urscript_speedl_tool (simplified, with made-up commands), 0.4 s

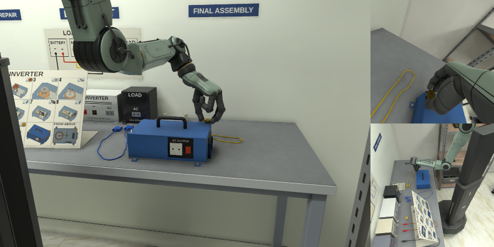R 78 273 931, 1 100 1, 89 -1 -45, 26, tips 18 32 148, 30 75 149, 8 79 150, -13 51 68. Base. Camera 381, 0 30 95, 100 0 0

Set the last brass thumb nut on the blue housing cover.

speedl(in_tool([-0.005, 0.003, -0.007, 0.00, -0.01, 0.03]), a=5)
rq_move(187)
set_thumb([0.002, 0.002, 0.000])
set_index([0.000, 0.004, 0.000])
set_middle([0.000, 0.000, 0.000])
set_ring([0.000, -0.006, 0.018])
set_base([0.000, 0.000, 0.000])
